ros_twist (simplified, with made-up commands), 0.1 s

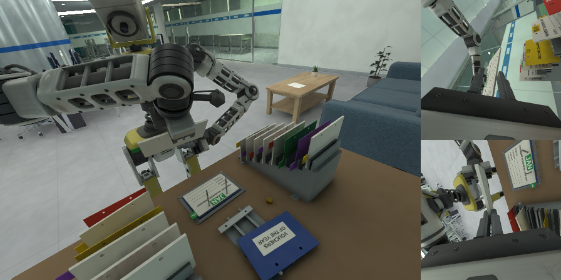R 406 -71 323, -61 14 -78, 77 -13 -62, 4. L 306 -26 230, 34 -83 45, 66 -13 -74, 29. Base. Camera 795 -216 544, -71 45 -54, 59 80 -11

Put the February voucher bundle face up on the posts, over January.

right_twist: {linear: {x: -0.060, y: 0.097, z: -0.014}, angular: {x: -0.01, y: 0.36, z: -0.11}}
right_gripper: {position: 0.000}
left_twist: {linear: {x: 0.051, y: -0.020, z: 0.068}, angular: {x: -0.07, y: -0.12, z: 0.02}}
left_gripper: {position: 0.024}
cmd_vel: {linear: {x: 0.000, y: 0.000}, angular: {z: 0.00}}
